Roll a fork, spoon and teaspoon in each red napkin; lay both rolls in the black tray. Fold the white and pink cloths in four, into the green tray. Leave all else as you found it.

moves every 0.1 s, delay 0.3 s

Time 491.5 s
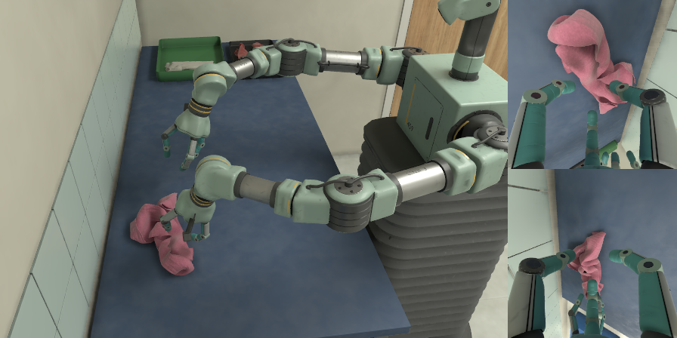C537 R447680500461591485591535476057t500463647i532518647m468518646e524630556 L453698453460587529413475457058t500537647i532481647m468481647e544643413

L500507500
L501507500
L501507500
L501507501
L501504501
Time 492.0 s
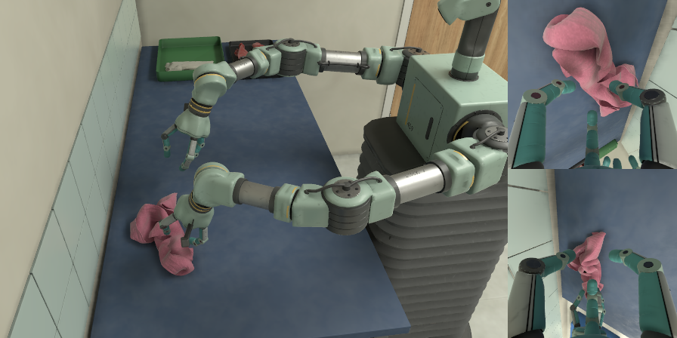C537 R447680500461591485591535476057t500463647i532518647m468518646e524630556 L452702453460587530413475458058t500537647i532481647m468481647e544645414

hold
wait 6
L502500501
L502502501
L501505502
L501506502
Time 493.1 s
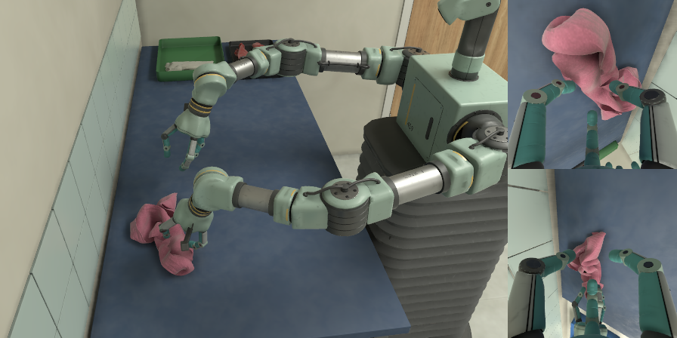C537 R447680500461591485591535476057t500463647i532518647m468518646e524630556 L451704453460587530413475458058t500537647i532481647m468481647e543647415

L501507503
L501508503
L501507502
L501505502
hold
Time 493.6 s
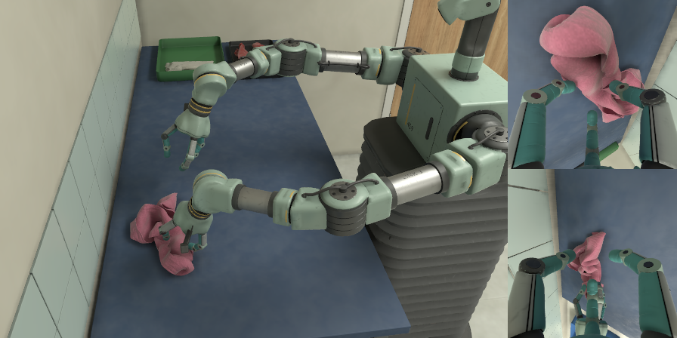C537 R447680500461591485591535476057t500463647i532518647m468518646e524630556 L451707453460587530413475458058t500537647i532481647m468481647e543649417

hold
L502498500
hold
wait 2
L505498502
L507498503
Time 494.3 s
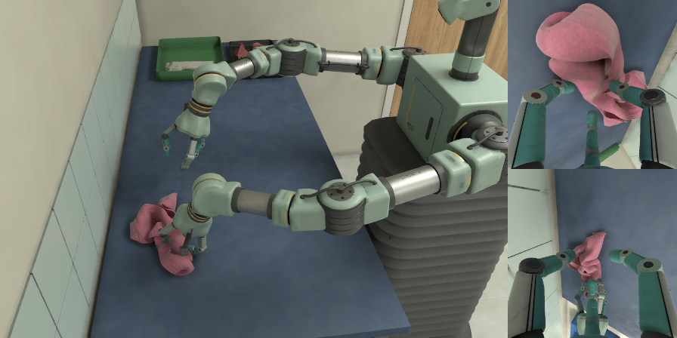C537 R447680500461591485591535476057t500463647i532518647m468518646e524630556 L450710454460587530413475458058t500537647i532481647m468481647e543650418

L510498503
L511498504
L512499504
L513499506
L514499505
L514498505
